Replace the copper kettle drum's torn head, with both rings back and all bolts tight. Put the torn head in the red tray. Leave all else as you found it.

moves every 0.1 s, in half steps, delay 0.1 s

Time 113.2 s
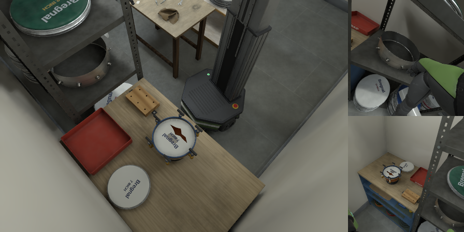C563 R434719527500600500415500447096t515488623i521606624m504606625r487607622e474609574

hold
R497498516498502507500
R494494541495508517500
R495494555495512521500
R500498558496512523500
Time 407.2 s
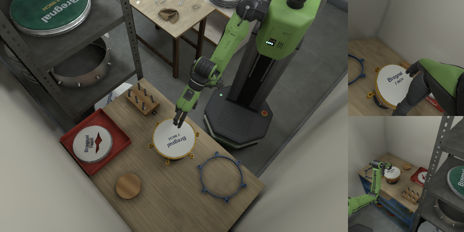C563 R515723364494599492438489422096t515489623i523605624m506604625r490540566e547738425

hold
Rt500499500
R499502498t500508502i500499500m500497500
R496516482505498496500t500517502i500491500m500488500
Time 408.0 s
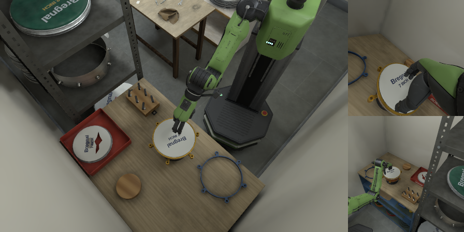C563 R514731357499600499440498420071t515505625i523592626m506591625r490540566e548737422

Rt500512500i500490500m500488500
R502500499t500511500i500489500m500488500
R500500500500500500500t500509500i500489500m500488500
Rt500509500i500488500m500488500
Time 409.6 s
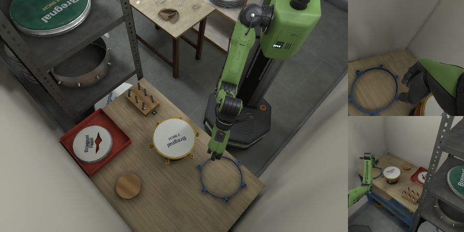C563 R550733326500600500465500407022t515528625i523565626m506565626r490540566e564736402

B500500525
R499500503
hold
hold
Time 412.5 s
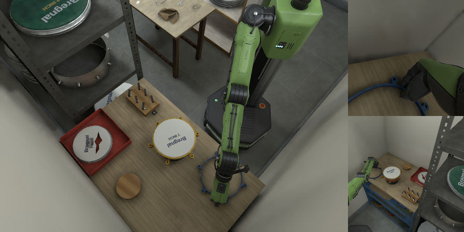C563 R552774289500600500474500403006t515534625i524555626m506556626r490540566e570717385

Rm500499500
Rt501507498i499496499m500497499
Rt503522491i497488495m499490494r500501498
Rt505535481i495481491m498483489r500500497
Rt506539477i494480489m498481488r500500497
R498498501496500501500i494479490r500500497
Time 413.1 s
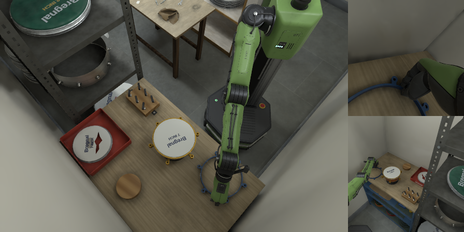C563 R552774289500600500474500403000t515539624i524551626m507552625r490541564e570717385

R499486503492500503500t506538478i494479489r500500497
R501470504486500503500r500500497
R502456506479498506500r500501497
R506450511473498508500
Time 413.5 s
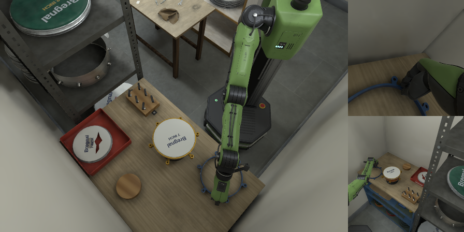C563 R552771289499600494474494403000t515539624i524551626m506552625r490540560e570724388

R507448512470498507500r500501497
R507446514469498507500
R511444517465496509500
R513444523463496509500r500501499
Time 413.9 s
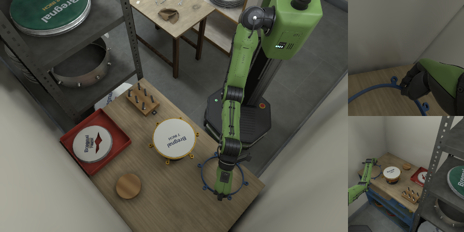C563 R553760291494596473477472407000t515539624i524551625m506552625r490542557e571738397

R513444529465496509500
R512444534464496507500
R514446538462496507500
R515450541464496507500
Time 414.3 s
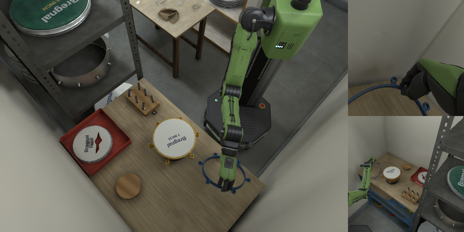C563 R555748296489585448482447417000t515539624i524550625m506552625r490543556e572748408

R515454548464496507500
R517458551464496507500
R515462554464496507500
R515466554466496506500
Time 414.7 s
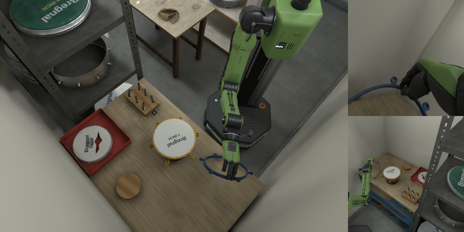C563 R558737305486567427487426434000t515539624i524550625m506552625r490543556e573757421

R515470554468496505500
R514476555470494505500
R512480555472494504500
R509468542477496502500
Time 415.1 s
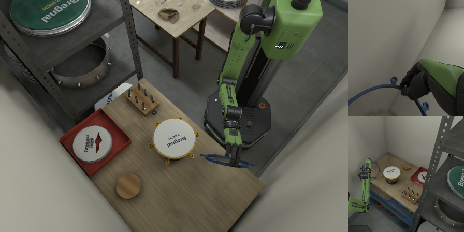C563 R561730316486547413493412454000t515539624i524550625m506552625r490543556e573762435

R502438510
R497414486496502501500
R498408482
R498406488500504500500
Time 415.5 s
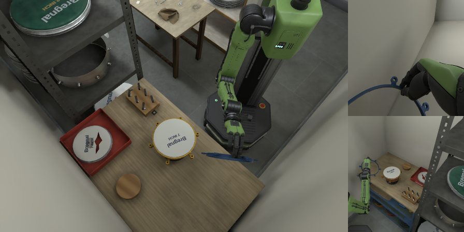C563 R562718319487537408495407463000t515539624i524550625m506551624r490543556e572762434

R498404494
R498402501500504500500m499483490r500501500
R499404504
R483422500500504500500
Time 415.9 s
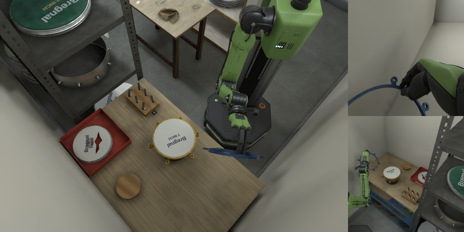C563 R561701318485537408494407463000t515538624i524550625m506551624r490543556e570756421

R449460483502508499500
R433490473500508500500
R458500484
hold
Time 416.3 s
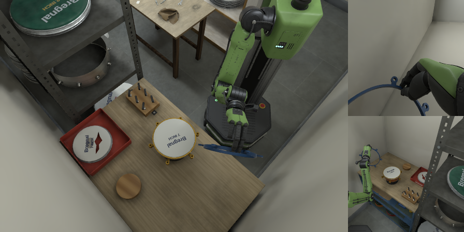C563 R552688315481538409492407463000t514538624i524550625m505551625r490544556e561749414

R503494503
hold
R498498501 B500500497
B500500485
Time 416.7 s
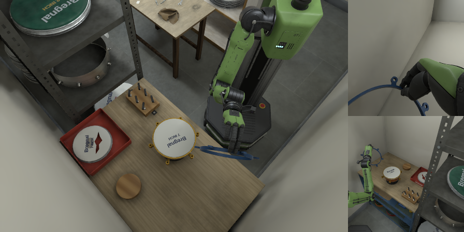C563 R551688314480537409492407464000t514538624i524549625m505551624r490544556e560749415

B500500468
R499498504 B500500451
B500500440
B500500434
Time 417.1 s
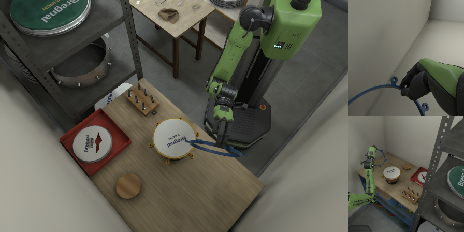C563 R541688319475537411490407464000t514538624i524550625m505551624r490544556e555749421

R501498502503500501500 B500500434
R503498501 B500500440
R503498501500500500500 B500500452
B500500467
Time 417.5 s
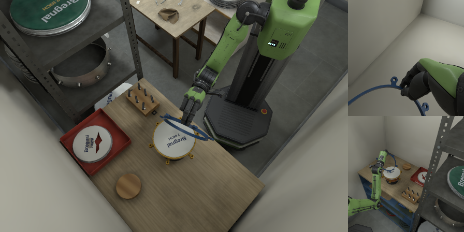C563 R511688342456537418483407467000t514538624i524549625m505551624r490544556e547749436

R503498497 B500500486
R505498496t507540477i493480489m499484490
hold
hold
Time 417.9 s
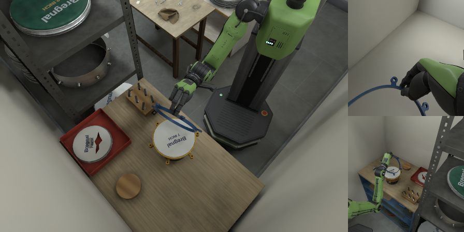C563 R503688350452537421480407468000t514538624i524549625m505551624r490544556e545749441

hold
hold
hold
R518502508500498500500
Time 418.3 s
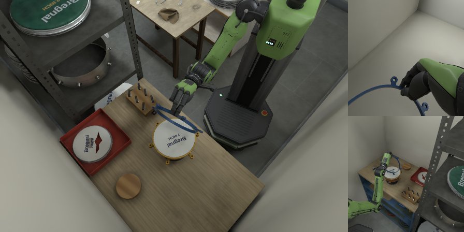C563 R504688349452537421481407468000t515538624i524549625m507551624r490544556e545749441

R531510516
R526522512502496499500
R510528503
R495528485504500499500
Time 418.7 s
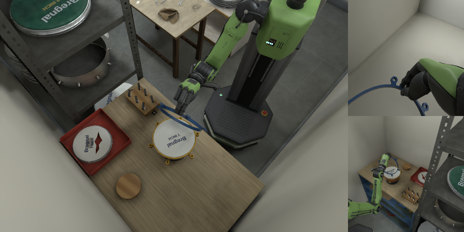C563 R508690351453538420481407468000t515538624i524549625m507551624r490544556e548751443

R485522469509502495500
R479518459516504490500
R473518455521506488500
R469522456523506487500
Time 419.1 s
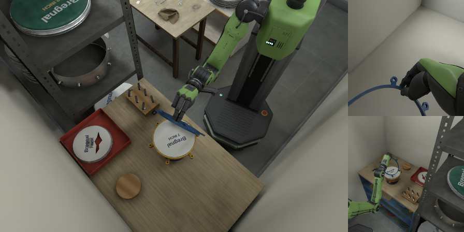C563 R506695347454542422478409464000t515538624i524550625m507551625r490544556e549750440

R469526456524504485500
R470528458526504484500
R470530460526504484500
R470536460527504481500
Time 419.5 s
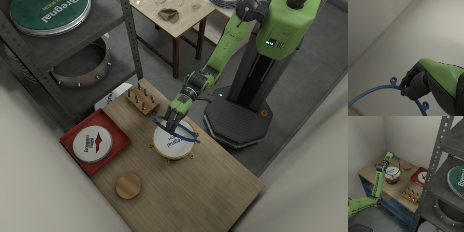C563 R499702337457562434466421448000t515538624i524549625m507551625r490544556e547743430

R468540460528504479500
R470542464531504480500
R473546467533504479500
R478550474530504478500
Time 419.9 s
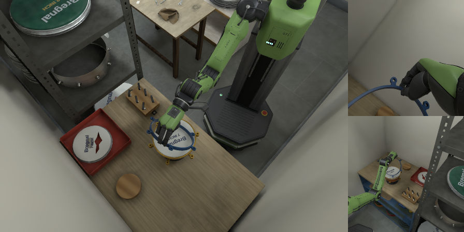C563 R492711329466580450455440434000t515538624i524549625m507551625r490544556e545733421

R482552479530504478500
R486552486528502479500
R491546493527502481500
R495546498525502482500
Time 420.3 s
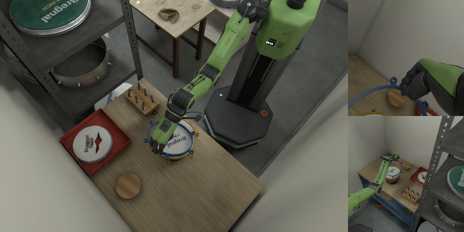C563 R489723325479593471445464424000t514539624i524549625m507552625r490544556e542722414

R496544501524502483500
R499542503524502483500
R499538504522502484500t508540477i493479489
R499532504520502486500
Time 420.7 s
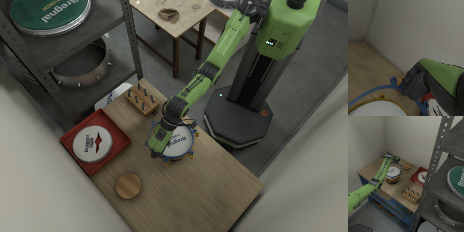C563 R488733325492599489441486421000t514539624i524549625m507552625r490544556e541714410

R501524504515500488500
R501510502509500495500
hold
hold
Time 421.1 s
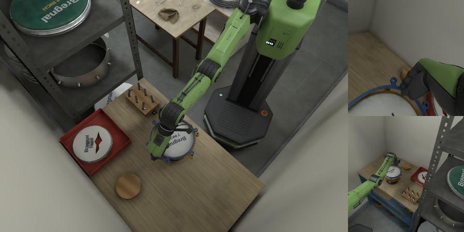C563 R489739326500600500440500420000t514539624i524550625m507552625r490544556e540706408

hold
hold
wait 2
R501500502
hold
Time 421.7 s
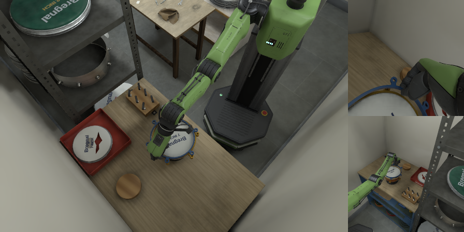C563 R489739326500600500440500420000t515539624i524550625m507552625r490544556e540706408

hold
hold
R500498506499506498500
R502498512498510494500
R503500514496512495500
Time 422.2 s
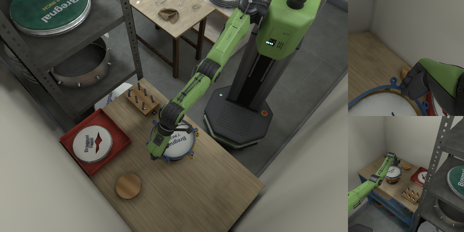C563 R489739326500600500440500420000t515539624i524550625m507552625r490544556e540707408

R505502515498510494500
R503504509499508496500
R501506504
R500506500
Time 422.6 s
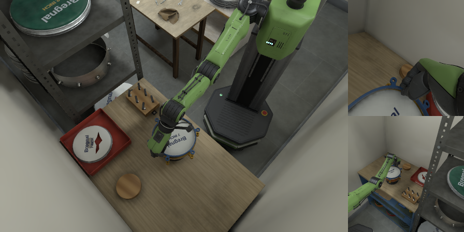C563 R490739329504600498434501425000t514539624i524550625m507552625r490544556e540711410

R500502500500500500500
hold
hold
Rt506531485i495483492m498486493
Rt502511497i498494498m499495498
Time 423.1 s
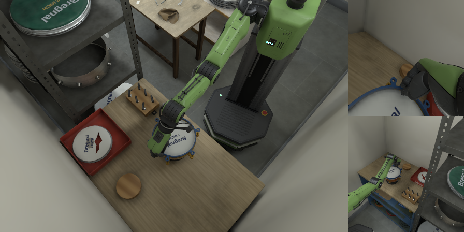C563 R489741329504600497433500426000t514539624i524550625m507552625r490544556e540712410

R502498499t500499500i500501500m499501500
Rt500498500i500503500m499502500
Rt500498500i501506501m500503500
Rt500497499i500505500m500504499
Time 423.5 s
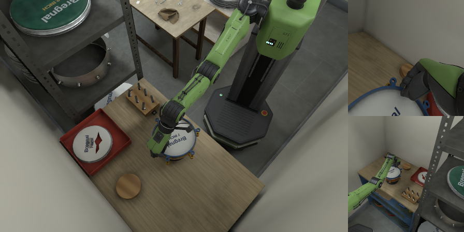C563 R489741329504600497433501426001t514537625i524551626m507554626r490544556e540711410

Rt500490499i500514500m500511499r500498504
Rt500493500i500511500r500497506
Ri500507499r500497507
Rt501499500r500499505
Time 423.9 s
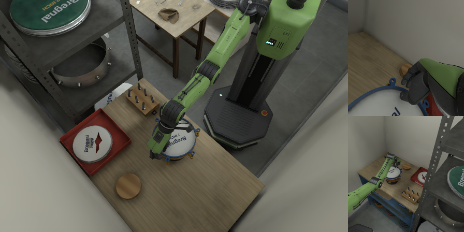C563 R490740329504600497433501426020t514529624i524564626m507564625r490541560e540711410

R500496500501498502500t501500500m499500501r500500504
R503474501504492505500
R507448508505486507500
R524436530
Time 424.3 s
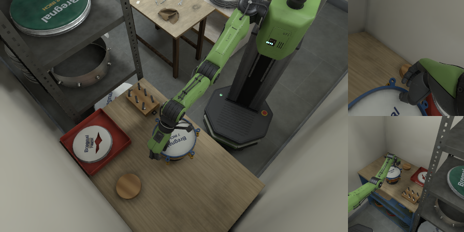C563 R490739329503600498435501424022t515528624i524566625m506566625r490540565e540711410

R539436554501498502500
R550444571
R556450577502502499500
R560462582
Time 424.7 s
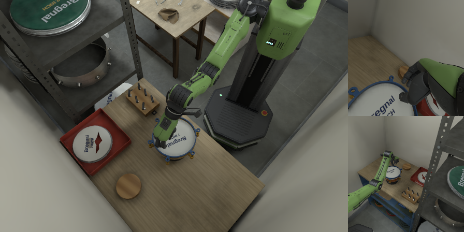C563 R497725339499600499438499422022t515528624i524566625m506566626r490540566e541717412

R557468581502504499500
R539482554
R515494522
hold
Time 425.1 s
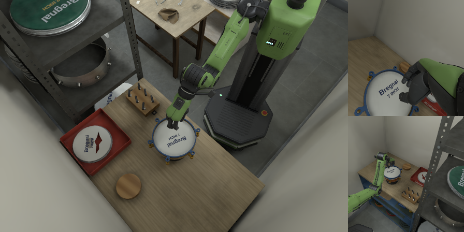C563 R507718353499600499436498423022t515528624i524566625m506565626r490540566e542726416

hold
hold
hold
R502500499500500500500
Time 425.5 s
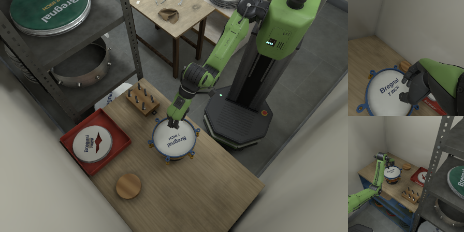C563 R508718355500600500436500423022t515528624i524566625m506565626r490540566e542726416

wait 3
R500498500
R500490500e500490500
R500482500e500480500
R500472500e500472500
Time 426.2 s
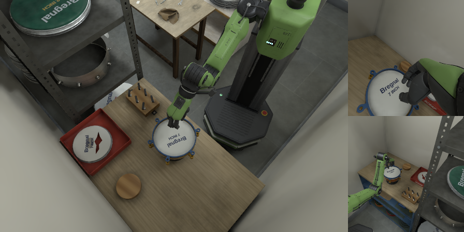C563 R508718355500600500436500423022t515528624i524566625m506565626r490540566e542725416

R501466502e500466500
R500456500e499458498
R500448500e499452496
R500450500e499452496
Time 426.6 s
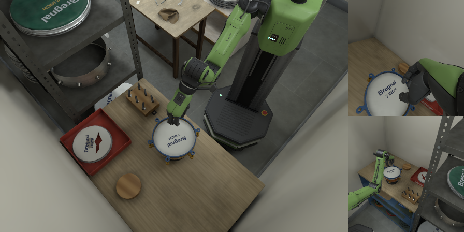C563 R508710355500600500436500423022t515528624i524566625m506565626r490540566e542718416

R502454499e499454498
R500458500e500456500
R500458500e500458500
R500456500e500458500
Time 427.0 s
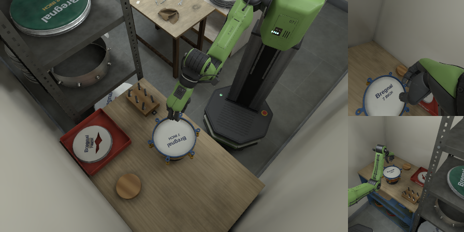C563 R508700355500600500436500423022t515528624i524566625m506565626r490540566e542708416

R500456500e499456498
R502458499e500458500
R502458499e500458500
R500458500e500458500
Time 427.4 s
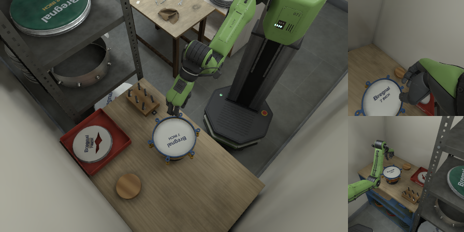C563 R508691355500600500436500423022t515528624i524566625m506565626r490540566e542698416

R500458500e500458500
R500460500e500458500
R500458500e500458500
R500460500e500458500
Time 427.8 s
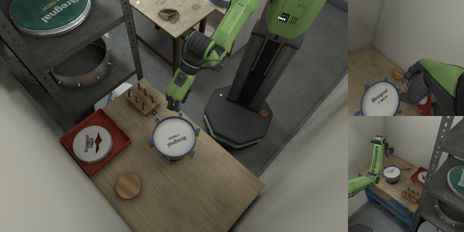C563 R508682355500600500436500423022t515528624i524566625m506565626r490540566e542689416

R500458500e500458500
R500458500e500458500
R500458500e500458500
R502456499e500456500
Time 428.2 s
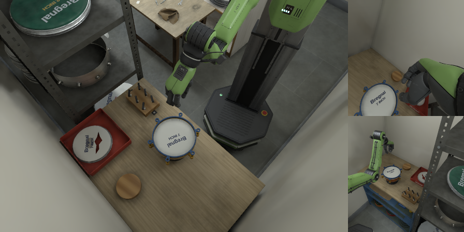C563 R508674355500600500436500423022t515528624i524566625m506565626r490540566e542680416

R502454499e500454500
R502454499e500454500
R500454500e500454500
R500456500e500456500
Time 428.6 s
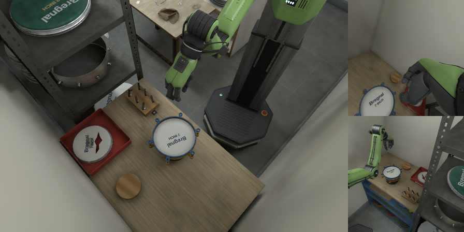C563 R508663355500600500436500423022t515528624i524566625m506565626r490540566e542671416

R500464500e501462502
R500472500e501468504
R500480500e501478504
hold
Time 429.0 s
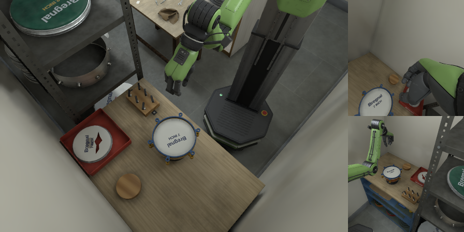C563 R508655355500600500436500423022t515528624i524566625m506565626r490540566e542662416

hold
R500498500
hold
hold
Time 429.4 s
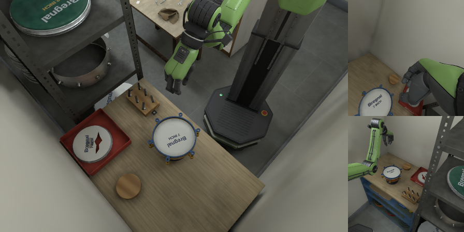C563 R508654355500600500436500423022t515528624i524566625m506565626r490540566e542661416

R481540505501510497500
R459580511501520496500
R450600516501524496500
R450596520501522496500
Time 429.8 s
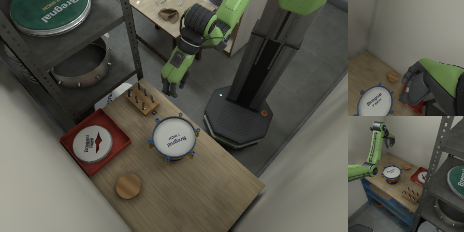C563 R504662356501600500431501428022t515528624i524566625m506565626r490540566e542665420

R454596525501522497500
R456596531501522497500
R458594537501522497500
R458594541500522500500
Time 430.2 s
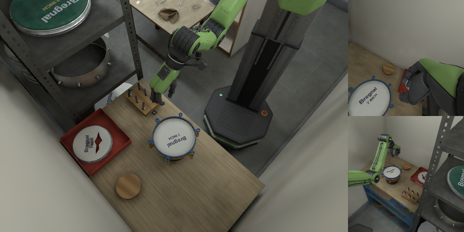C563 R494683361504600501420504440022t515528624i524566625m506565626r490540566e540674430

R461592544500520500500
R462590548500520500500
R464588552501520502500
R466586557501518502500
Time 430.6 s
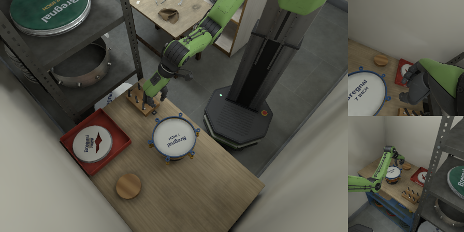C563 R487701369505600501413505452022t515528624i524566625m506565626r490540566e539680441

R465584562501518502500
R468582563501516502500
R468580569501516504500
R471576572499516504500
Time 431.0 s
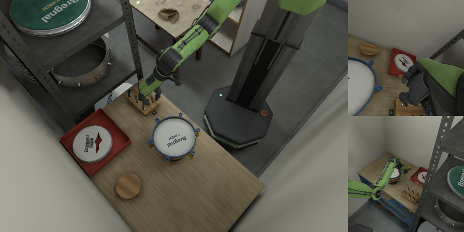C563 R478721383504600500406504465022t515528624i524566625m506565626r490540566e538685453

R472574576499516504500
R473572578499516504500
R475568582499514504500
R478560578501512504500
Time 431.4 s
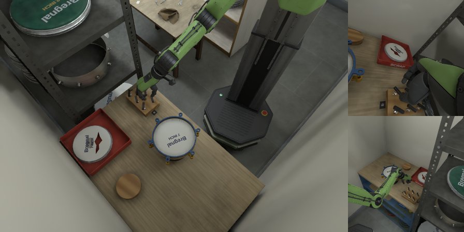C563 R473738398502600500403502476022t515528624i524566625m506565626r490540566e538688466

R487536552501508502500
hold
hold
hold
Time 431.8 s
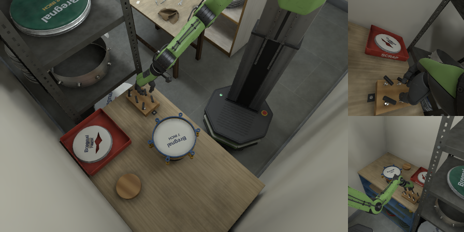C563 R469746409500600500402500482022t515528624i524566625m506565626r490540566e538688473

R500500500 B500500499
B500500489
B500500473
R499500503 B500500461
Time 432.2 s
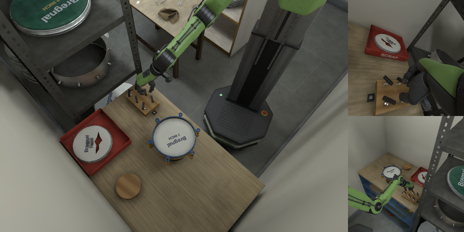C563 R469746411500600500401500483022t515528624i524566625m506565626r490540566e538688474

B500500463
R501500502 B500500477
B505500493
R502498495 B518500501
